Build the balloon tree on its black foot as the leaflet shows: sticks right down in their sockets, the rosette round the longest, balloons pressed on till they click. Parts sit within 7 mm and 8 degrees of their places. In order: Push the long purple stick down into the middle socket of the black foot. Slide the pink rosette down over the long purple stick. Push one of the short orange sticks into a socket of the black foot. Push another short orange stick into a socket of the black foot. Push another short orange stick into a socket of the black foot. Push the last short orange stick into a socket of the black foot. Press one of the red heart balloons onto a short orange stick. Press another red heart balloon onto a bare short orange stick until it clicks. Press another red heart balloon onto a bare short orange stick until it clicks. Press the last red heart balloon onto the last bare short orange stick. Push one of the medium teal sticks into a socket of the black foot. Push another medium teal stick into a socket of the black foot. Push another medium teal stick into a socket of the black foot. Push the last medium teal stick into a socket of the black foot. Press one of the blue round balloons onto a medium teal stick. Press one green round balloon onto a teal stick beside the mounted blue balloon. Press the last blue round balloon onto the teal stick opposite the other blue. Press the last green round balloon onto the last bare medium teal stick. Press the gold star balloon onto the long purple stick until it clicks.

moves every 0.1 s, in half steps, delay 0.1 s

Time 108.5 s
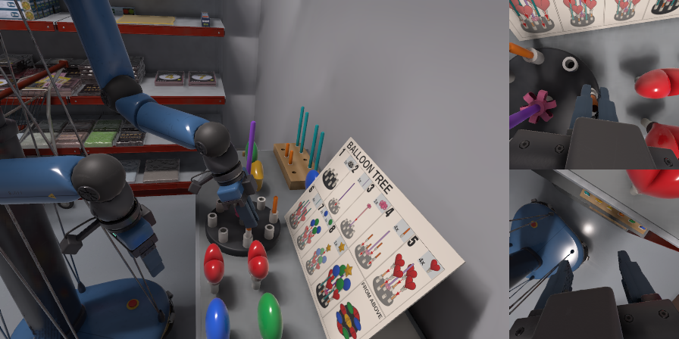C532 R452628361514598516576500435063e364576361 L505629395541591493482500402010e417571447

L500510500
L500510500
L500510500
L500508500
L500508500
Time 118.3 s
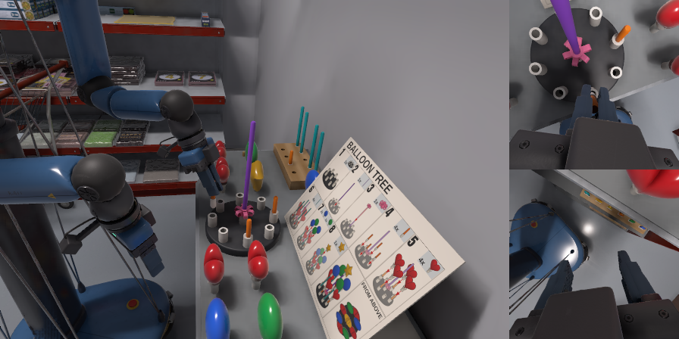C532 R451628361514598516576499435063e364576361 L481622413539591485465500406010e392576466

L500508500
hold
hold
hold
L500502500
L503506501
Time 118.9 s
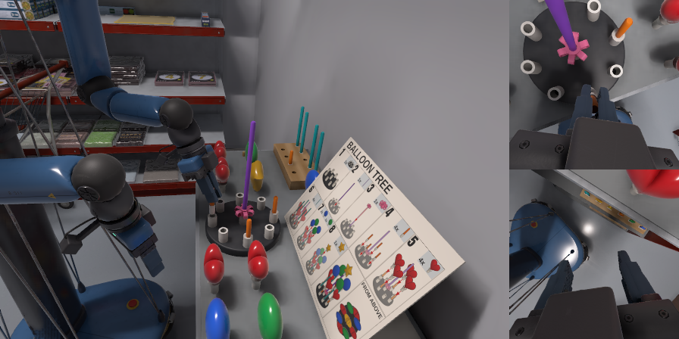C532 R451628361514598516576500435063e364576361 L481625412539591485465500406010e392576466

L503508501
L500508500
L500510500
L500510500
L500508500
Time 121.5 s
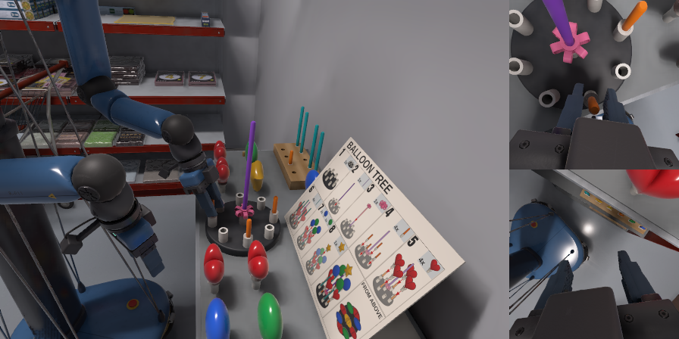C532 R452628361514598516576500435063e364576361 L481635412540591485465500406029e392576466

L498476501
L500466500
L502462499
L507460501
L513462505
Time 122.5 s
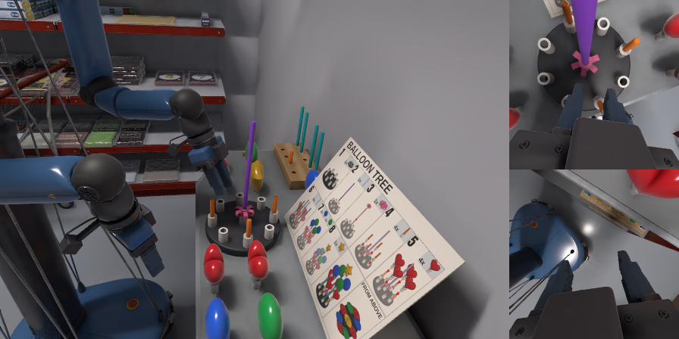C532 R451628361514598516576500435063e364576361 L486621416540591485465499406029e394576465

L548492572
L555494587
L557498593
L558500594
L556502593
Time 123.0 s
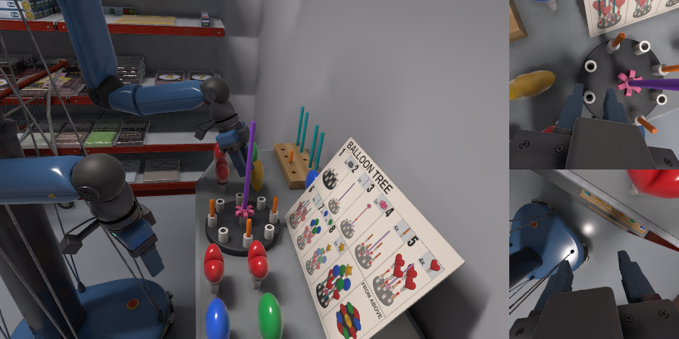C532 R451628361514598516576500435063e364576361 L502619439539591484465499406029e400576464

L556502593
L554504594
L552508595
L550510596
L550512596
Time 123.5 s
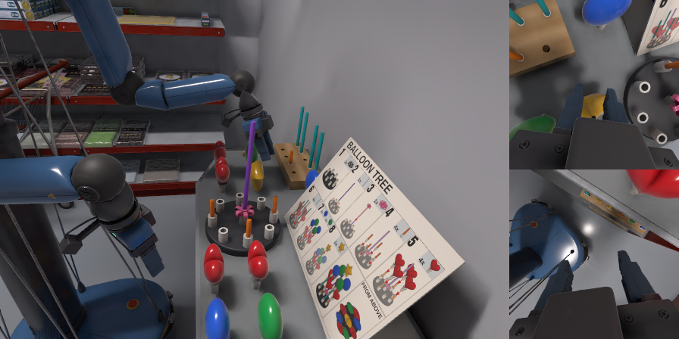C532 R451628361514598516576500435063e364576361 L518620464539591484465499406029e414574467

L550514596
L548516590
L542518578
L534518561
L529518544
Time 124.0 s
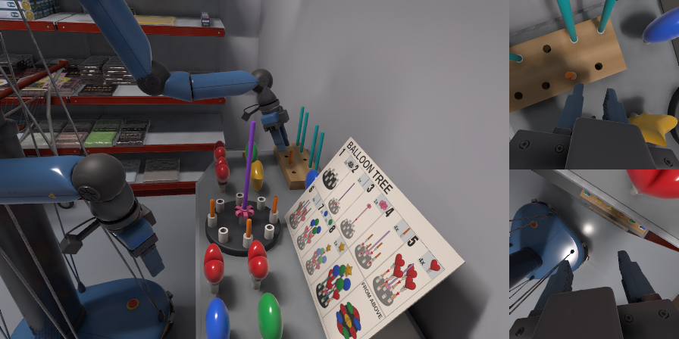C532 R452628361514598516576499435063e364576361 L531625488539591484465499406029e430568475

L524522529
L521526517
L520530511
L519534502
L516536497
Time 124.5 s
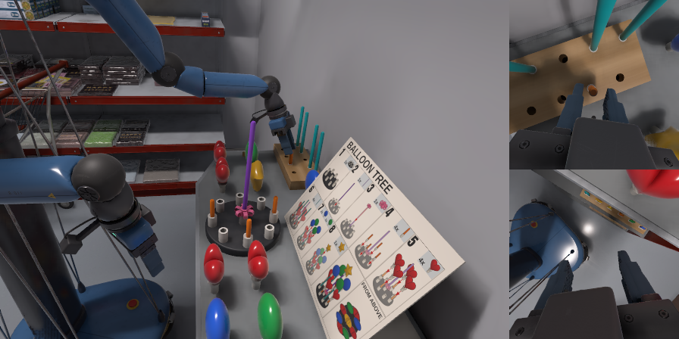C532 R451628361514598516576499435063e364576361 L537632493539591485465499406029e439562480

L515534495
L512522497
L504510498
hold
L499498498
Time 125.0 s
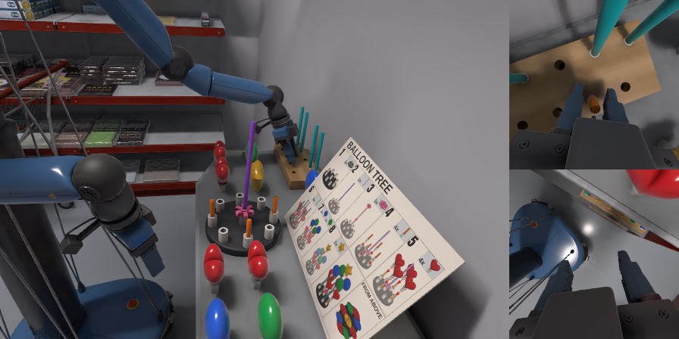C532 R452628361514598516576500435063e364576361 L541639493540591485465500406029e445558481

hold
L500500500500500500470
hold
hold
hold
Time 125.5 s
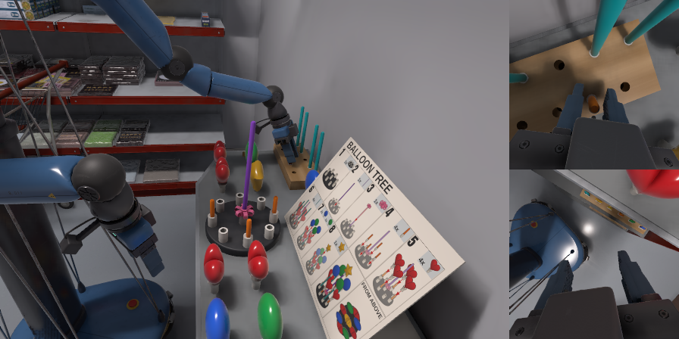C532 R451628361514598516576500435063e364576361 L541639493540591485465500406029e445558481

hold
hold
hold
hold
R507496501500498500500 L500490500
R517492503500492500500 L500472500
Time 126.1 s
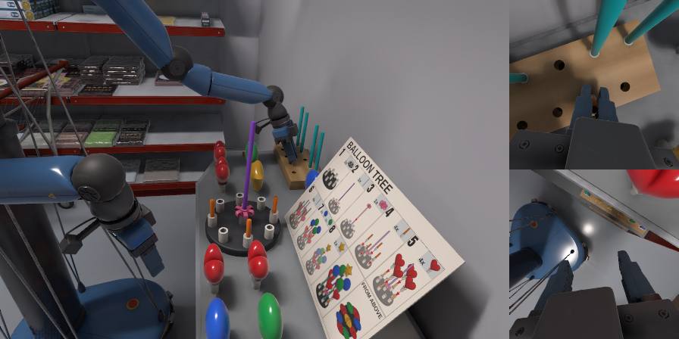C532 R451628361514598516576499435063e364576361 L541639493540591485465500406011e445558481

R533486505500486500500 L499456498
R550480508498480501500 L498446496
R564474510498472501500 L491446484500506500500
R575472510498468501500 L481450467500514500500
R584472510498466501500 L469456446500522500500
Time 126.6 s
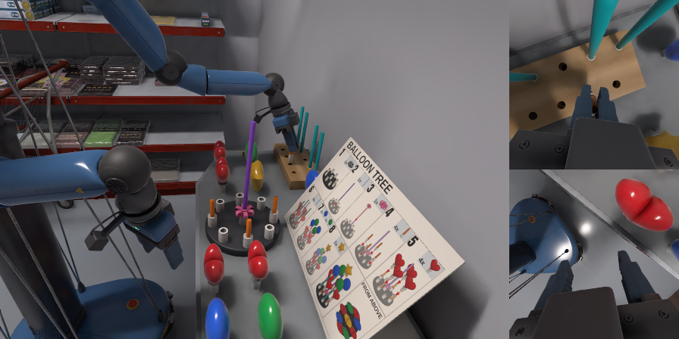C532 R462624363511598517586499448063e377576359 L540627491540591484464500407011e441562479

R585476514498466501500 L457466425500530500500
R585482514498466501500 L448474409500536500500
R585488514498464501500 L444478405500538500500
R586494516498464501500 L443480403498540501500
R586500516498466501500 L441482404498540501500
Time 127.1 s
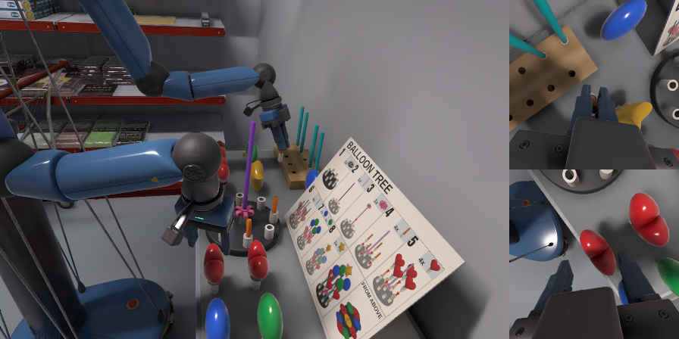C532 R483619365505598518597500476063e404571358 L529619474535591476442501418011e429569472

R578508513497468499500 L438486407498538501500
R568518509499470498500 L433490412498538501500
R551536505499474498500 L429496416498540501500
R532554503499480498500 L426504419500538500500
R514564502499486498500 L435516429500532500500
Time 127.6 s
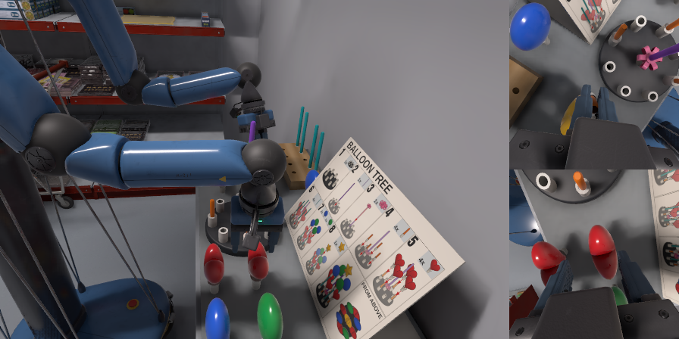C532 R506623368498598517600501509063e427560359 L509615447522591464415500448011e417573466

R503562503499492498500 L448528444498526501500
R500554504 L466538463498518501500
R499546507 L482546484
R501530506 L494538496500504500500
R499514503
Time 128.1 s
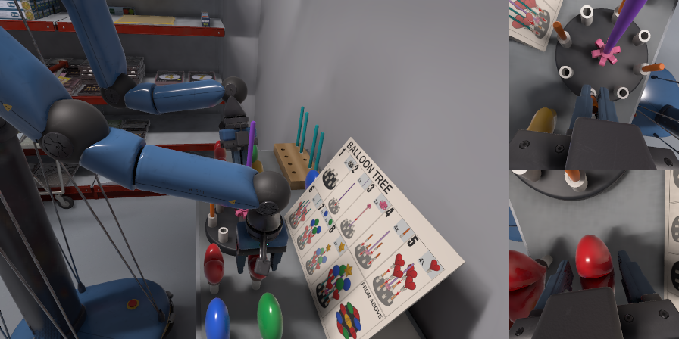C532 R508637369497599517599500516063e434555359 L497622435515591460406500466011e409575465

L500502500
hold
hold
hold
hold
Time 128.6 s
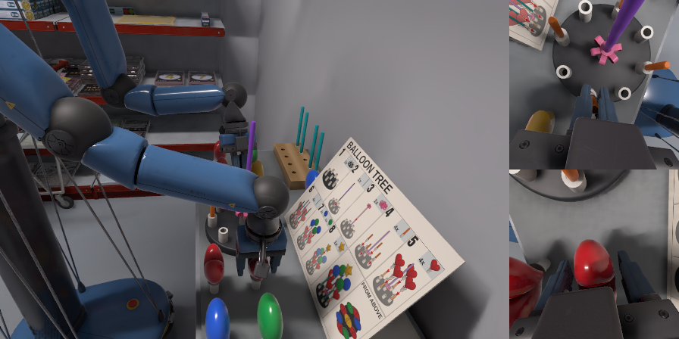C532 R508640370497599517599500516063e434554360 L496625435514591460406500467011e408575465

L503504501
L503508501
L502508499
L499508498
L499508498
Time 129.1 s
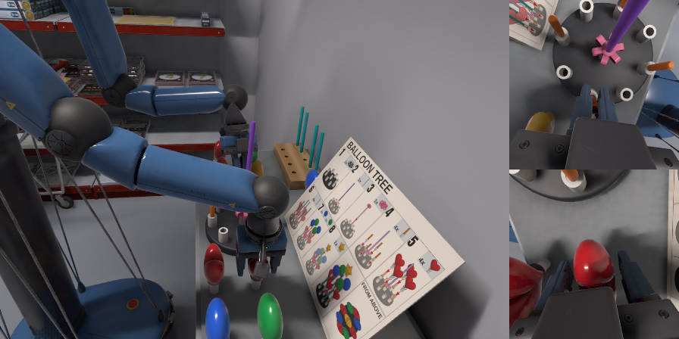C532 R508640370497599517599500516063e434554360 L497627435514591460406500467011e409575465

L500510500
L500510500
L500512500
L502510499
L502510499
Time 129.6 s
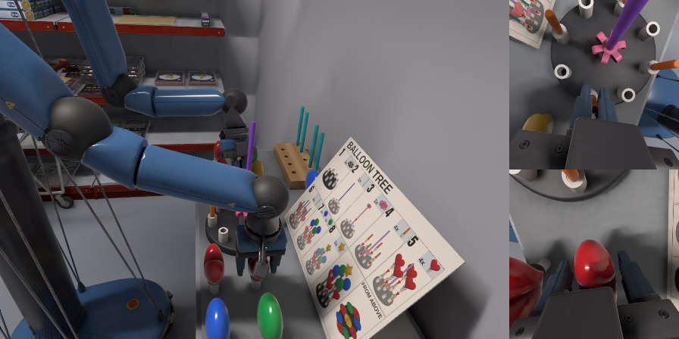C532 R508640370497599517599500516063e434554360 L497630435514591460406500467011e409575464

L500508500
L500508500
L500510500
L502510499
L502510499
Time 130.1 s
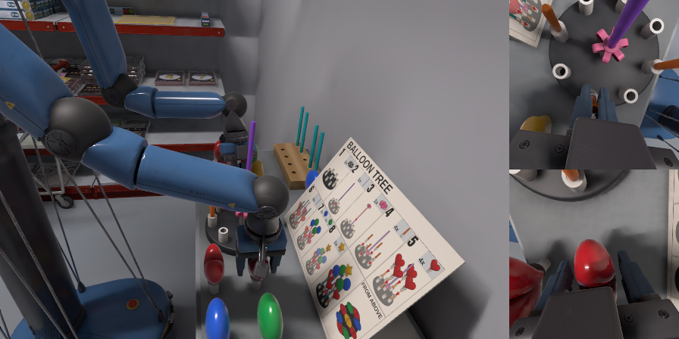C532 R508640370497599517599500516063e434554360 L497632435514591460406500467011e409575465

L500510500
L500510500
L500510500
hold
hold
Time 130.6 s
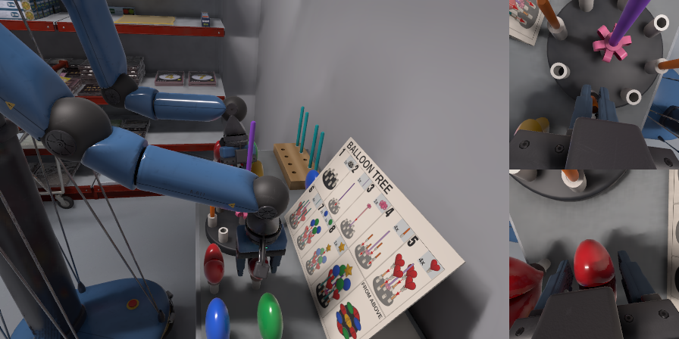C532 R508640370497599517599500516063e434554360 L497635435514591460406500467011e409575464

R500500500500500500475 L500500500500500500540
L500500500500500500540
L500500500500500500540
L500500500500500500540
L500500500500500500540
L500500500500500500534
hold
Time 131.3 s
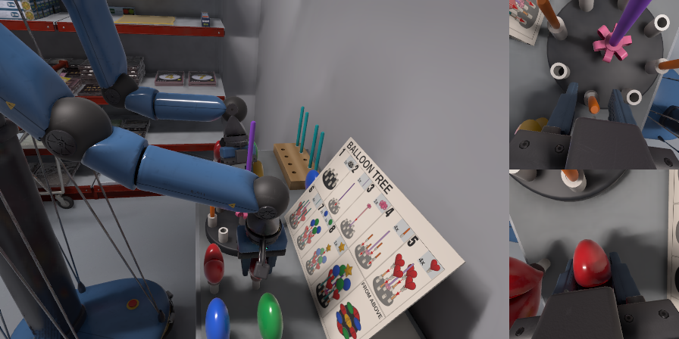C532 R508640370497599517599500516042e434554360 L497635435514591460406500467043e409575464

hold
hold
hold
R500496500500500500496 L500496500
R500482500 L500480500
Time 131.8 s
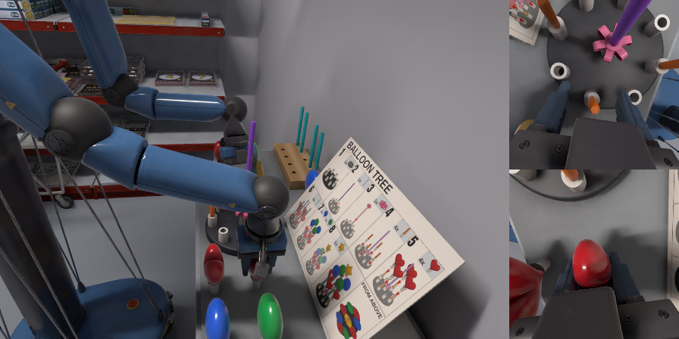C532 R508640370497599517599500516042e434554360 L497635435514591460406500467063e409575464

R498468501 L498464501
R497456503 L492450512
R496446511 L482442528500502500500
R493436527 L469446552500506500500
R488428545 L459458574500508500500
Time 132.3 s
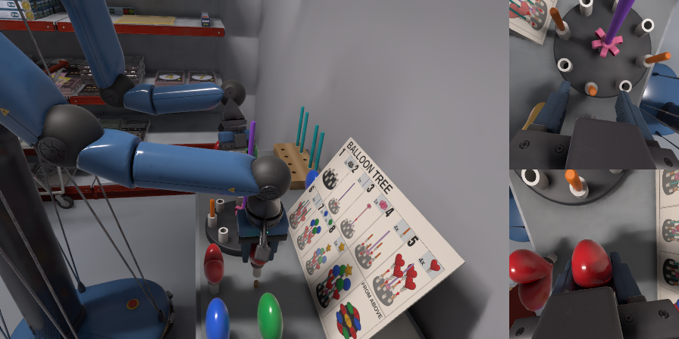C532 R508629371498599517599500516044e431558360 L494623439514591460405500468063e407575465

R487428559 L455476589498508501500
R486432566 L454492596499508503500
R485438568 L454506598501510502500
R484446567 L456516597500510500500
R487466559 L461522597500510500500
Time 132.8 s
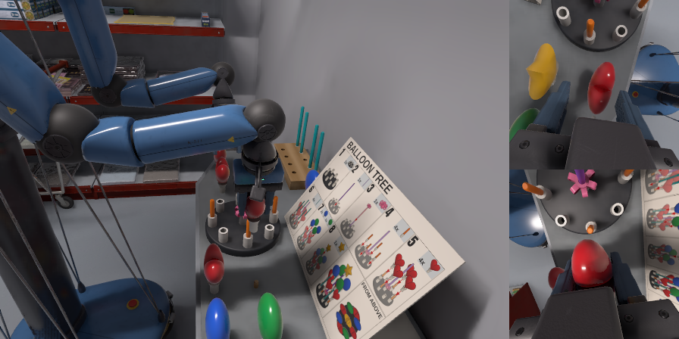C532 R504610388498599516599500516044e427560366 L483620464510590458403500476063e401576468

R490488546 L464528595503508501500
R495514527 L473538585503508501500
R500528509 L480546568
R500522500 L490552535500504500500
L498552505502504499500
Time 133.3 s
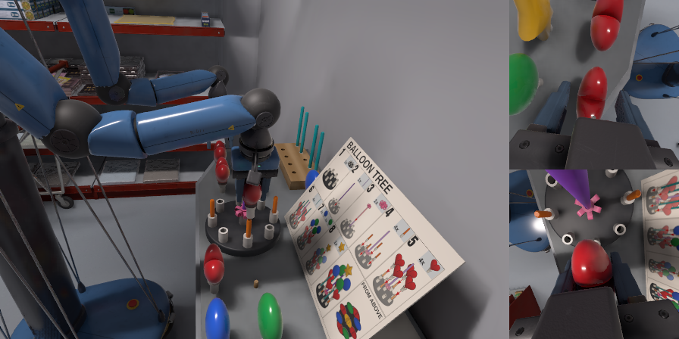C532 R503611397497599516599500516044e427560370 L476629486507590458402500482063e402576471

L502548490
L503538483
L501522488
hold
hold
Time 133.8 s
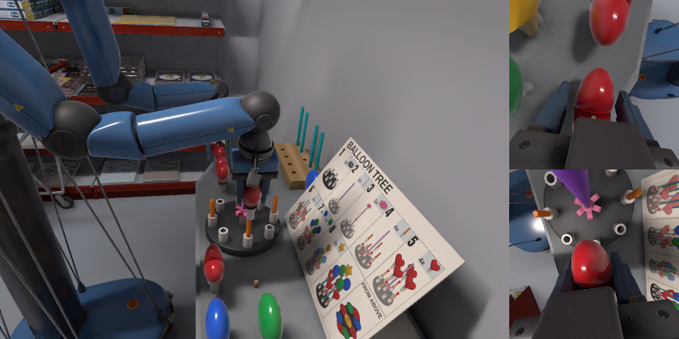C532 R503612396497599517599500516044e426560370 L476639484507591458401500484063e403576471

hold
R498504501
R495508502
R494512501
R497514499
R502516499
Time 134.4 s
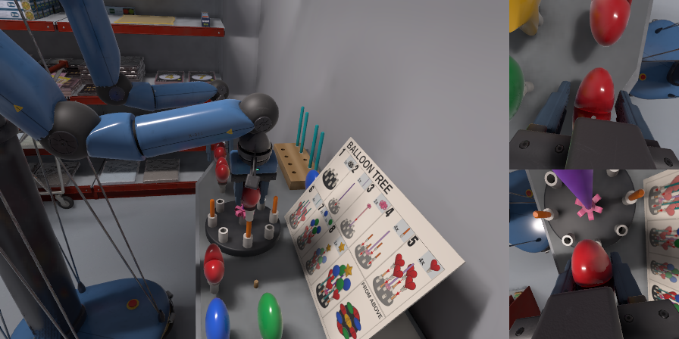C532 R502613397497599517599500516044e426560370 L476639484507591458401500484063e402576471

R503516501
R503516501
R502516499
R500516500
R500516500
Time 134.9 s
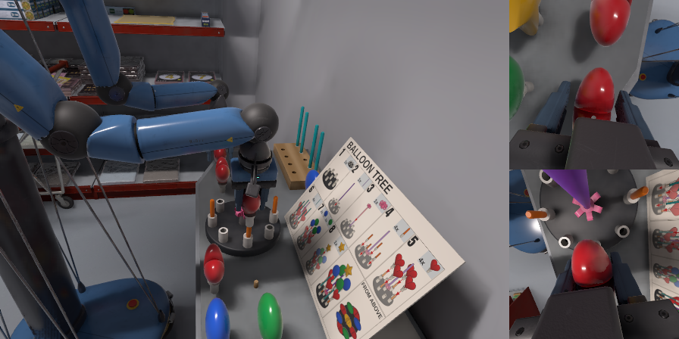C532 R503618397497599517599500516044e426560370 L476639484507591458401500484063e402576471

R502520499
R502528499
R502534499
R501536497
R499520498
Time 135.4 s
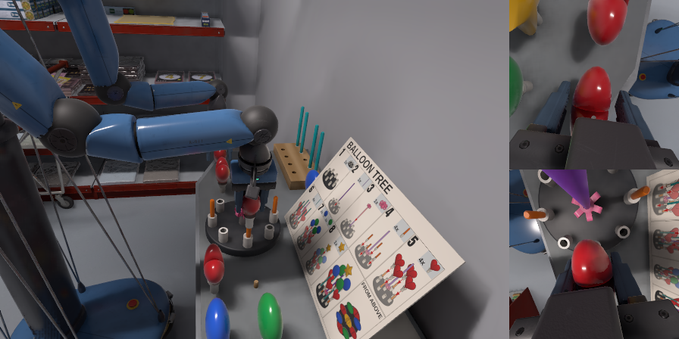C532 R503619397498599517599500516044e427559370 L476639484507591458401501484063e402576471

R497504497
R497500499
hold
R497500499
hold
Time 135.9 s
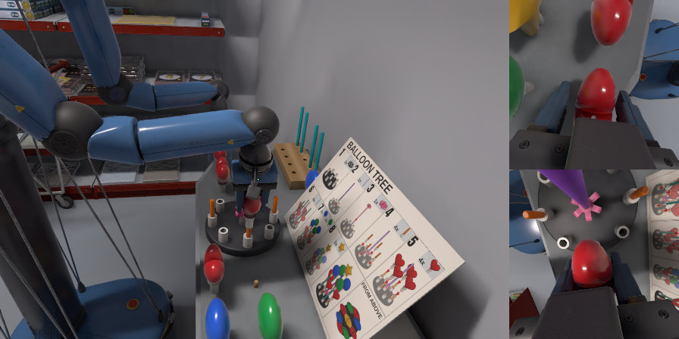C532 R503619397497599517599500516044e426560370 L477639484507591458401500484063e403576471

R497500499500500500519 L498498501500500500475
L500500500
hold
hold
hold
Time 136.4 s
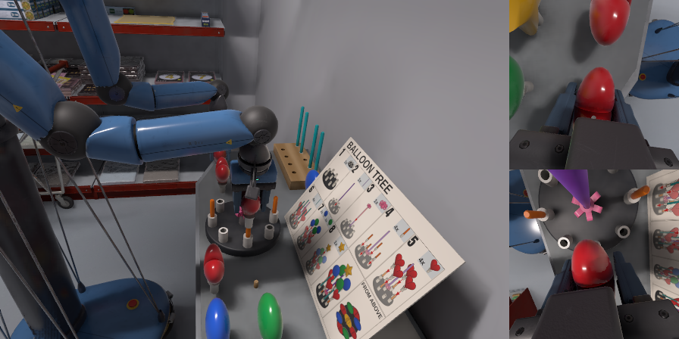C532 R502619397497599517599500516058e426560370 L476639484507591458401500484044e402576471

hold
R500496500 L500496500
R501484497 L500482500500500500497
R501468493 L502466499
R504458485 L505454496
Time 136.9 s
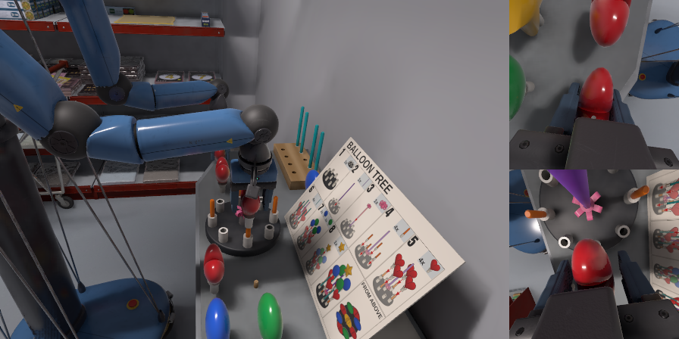C532 R503617396497599517599500516063e426560370 L476637484507591459401500484040e402576471

R506456475 L510444489
R511466456503502501500 L528438474
R512480435505502502500 L545438458
R504500428507502501500 L554442445501500502496
R491518427509502500500 L554448436501500502509
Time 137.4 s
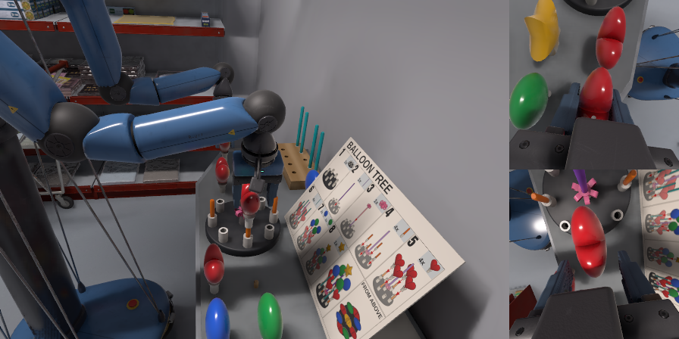C532 R504608387497598519599500515063e427560366 L482622479507591459401500484039e405575471

R468534433510500502500 L546454426500500500490
R445542442510500502500 L535458418
R436546452510498502500 L524460417
R456532472507498501500 L511476447497500499509
L502492481
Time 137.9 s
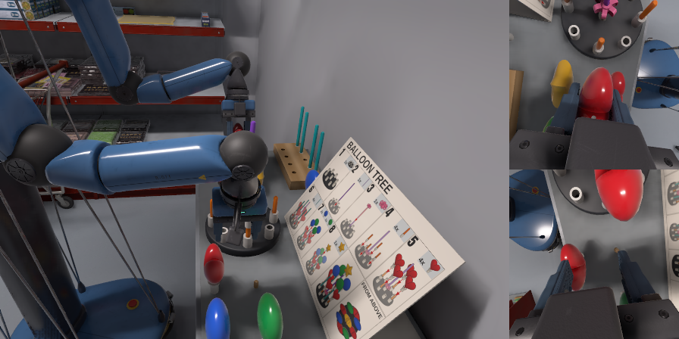C532 R494617370496596528599500515063e417566357 L493610458506591460401499483039e412574469

hold
hold
hold
hold
hold
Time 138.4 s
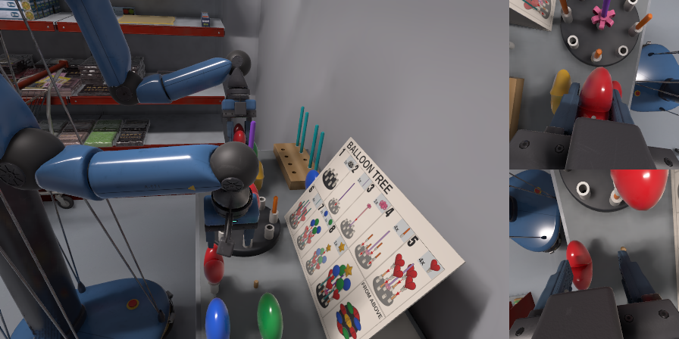C532 R492619369495596529599500516063e415567357 L494609456506591459401500483039e413574469

R485510491503500501500 L502492479
R473524484504500500500 L508486459
R468546477504500500500 L512480435
R470560478507498501500 L514478419
R478564490 L513490422
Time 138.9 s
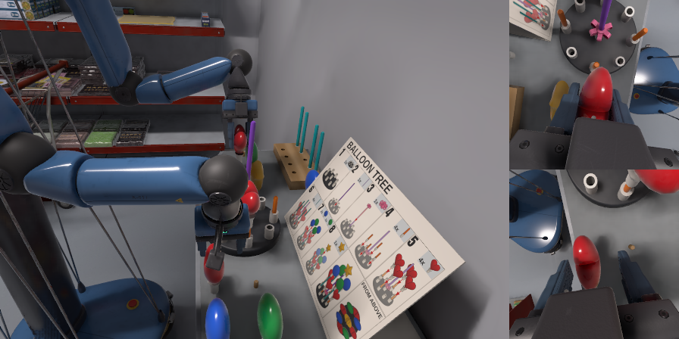C532 R488624366495595531599500516063e411569356 L495606447507591459401500483039e414574467

R490558502 L511506438
R494548511 L506524464
R498536514 L501532488
R498520510 L500522500
L499508503499500498500
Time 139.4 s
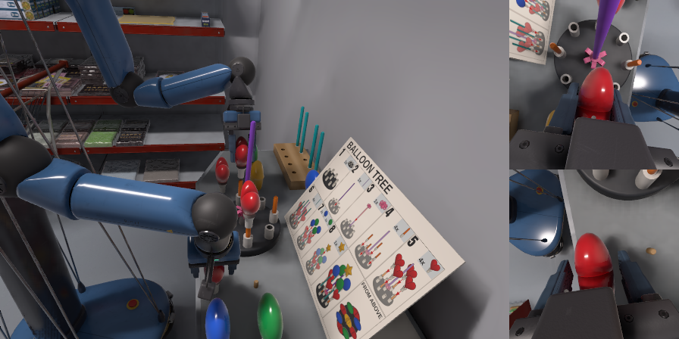C532 R484639366494594534599500516063e410570356 L497609433506591459401499484041e415574464

R498500501 L498500501499500498504
hold
L500500500500500500504
L500500500
hold
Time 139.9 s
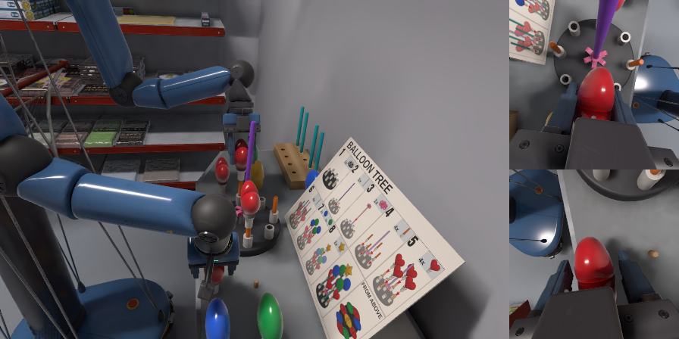C532 R484640367495594534599500516063e409570356 L496610433507591458401500483043e414574464

hold
hold
hold
hold
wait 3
L500502500
